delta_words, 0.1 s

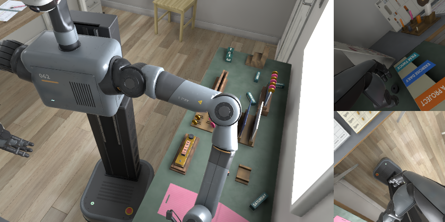R -515 794 521, 92 39 -8, -36 89 28, 96, tips 17 -13 122, 29 106 123, 6 107 125, -18 107 121. L 45 967 168, 0 100 0, 41 0 91, 50, tips 17 -14 124, 27 -80 125, 6 -80 125, -13 -40 66. Base. Camera 1009, 1 74 67, 100 -2 0

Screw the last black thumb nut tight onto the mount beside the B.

R right 0t500500500 L down 5 tipaway 0 open 1t500501500i500500500r500500499 B500500500
